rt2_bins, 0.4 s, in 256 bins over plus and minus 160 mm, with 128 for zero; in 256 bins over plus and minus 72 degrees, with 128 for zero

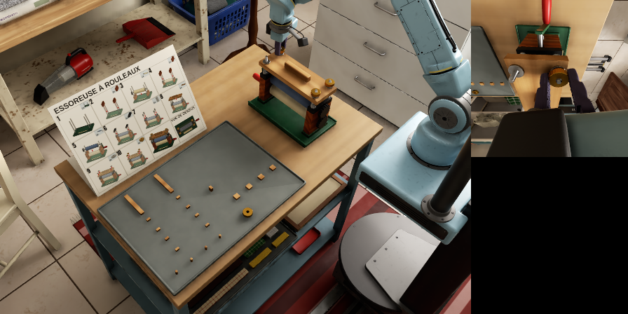R 605 119 208, 0 0 -100, 23 -97 0, 26. Base. Camera -169 1056 1168, 45 -43 -78, -69 -72 0

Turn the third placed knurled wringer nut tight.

0 137 126 128 128 128 39 255 128 128 128
